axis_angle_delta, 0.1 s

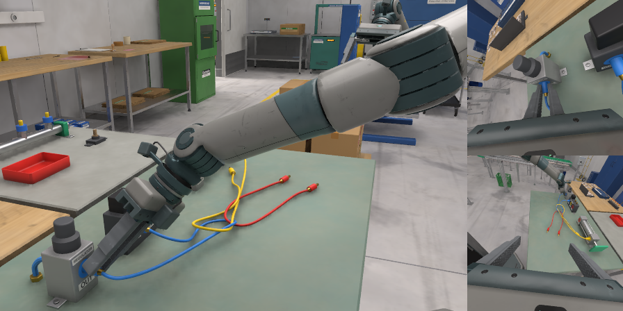R 442 -69 1148, 1 80 -60, 100 1 3, 128. L 631 840 907, 46 54 -71, 16 -83 -53, 15. Camera 130 1232 1310, 48 -81 -33, -86 -51 0

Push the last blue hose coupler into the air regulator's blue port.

right position: -0.1 0.0 0.0; rotation: 0.09 0.16 -0.98 0.1
left position: -0.3 -0.2 0.1; rotation: -0.33 0.78 0.53 0.1; gripper: 2.7
